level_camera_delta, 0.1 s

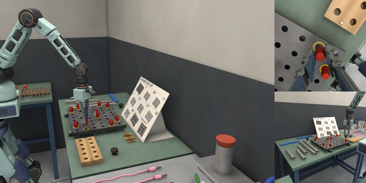R -298 548 1277, 0 100 -1, -42 0 -91, 23. Base. Camera 1454, 0 29 96, 100 1 0

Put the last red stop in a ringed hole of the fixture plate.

R499505505500500500477
